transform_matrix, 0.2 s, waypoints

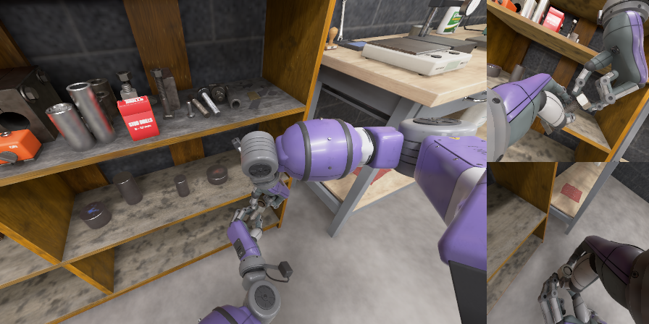R 453 -282 626, 15 31 -94, -18 -93 -33, 15, tips 15 28 124, 15 71 125, 6 45 62, -10 43 56. L 461 -267 584, 48 -81 -33, -86 -37 -35, 8, tips 15 -34 123, 24 -57 124, 6 -57 124, -10 -43 56. Head -36 42. Camera 215 -49 1084, 60 -44 -67, -59 -81 0
right matrix: 0.972 -0.183 0.146 0.453 -0.220 -0.926 0.307 -0.282 0.079 -0.330 -0.941 0.626; gripper: 0.015; thumb: 0.015 0.028 0.124; index: 0.015 0.071 0.125; middle: 0.006 0.045 0.062; ring: -0.010 0.043 0.056
left matrix: -0.158 -0.863 0.480 0.461 -0.453 -0.369 -0.812 -0.267 0.878 -0.346 -0.332 0.584; gripper: 0.008; thumb: 0.015 -0.034 0.123; index: 0.024 -0.057 0.124; middle: 0.006 -0.057 0.124; ring: -0.010 -0.043 0.056
head: -0.632 0.735

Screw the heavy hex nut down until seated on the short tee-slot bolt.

right matrix: 0.971 0.191 0.143 0.453 0.139 -0.940 0.310 -0.283 0.193 -0.282 -0.940 0.626; gripper: 0.000; thumb: 0.016 0.039 0.121; index: 0.016 0.061 0.123
left matrix: -0.159 -0.863 0.480 0.460 -0.452 -0.369 -0.812 -0.266 0.878 -0.346 -0.331 0.585; gripper: 0.000; thumb: 0.020 -0.057 0.114; index: 0.022 -0.047 0.120; middle: 0.006 -0.049 0.120
